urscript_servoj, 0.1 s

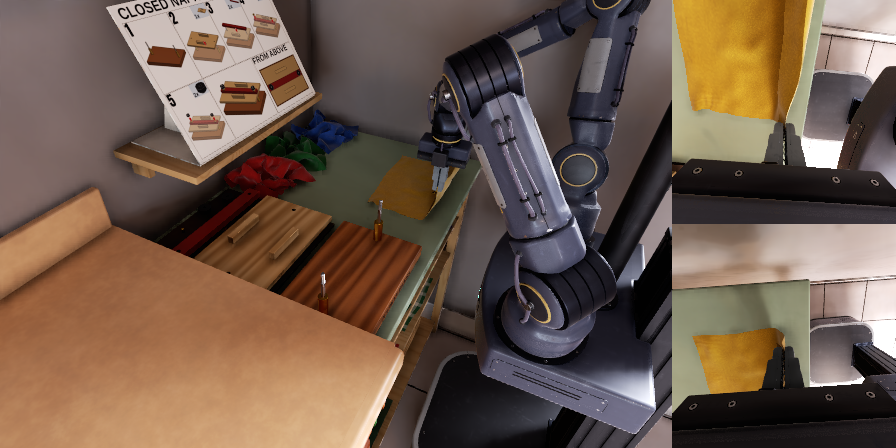R joints 5 6 -22 112 -19 55 73, 342 -395 102, 0 0 -100, -100 0 0, 2. L joints -36 45 21 94 -29 61 -18, 341 -128 102, 0 -5 -100, -100 -1 0, 2. Torso joints 439. Base. Camera 161 797 680, 35 -71 -61, -89 -45 1
servoj([0.0833, 0.1046, -0.3882, 1.9464, -0.3359, 0.9621, 1.2799]) # right
rq_move(250) # right
servoj([-0.6321, 0.7845, 0.3690, 1.6410, -0.5040, 1.0654, -0.3150]) # left
rq_move(250) # left
set_torso([0.439])
set_base([0.000, 0.000, 0.0000])

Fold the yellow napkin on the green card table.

servoj([0.0824, 0.1459, -0.3831, 1.9130, -0.3208, 0.9590, 1.2822]) # right
rq_move(252) # right
servoj([-0.6150, 0.8049, 0.3642, 1.6090, -0.5099, 1.0739, -0.3453]) # left
rq_move(253) # left
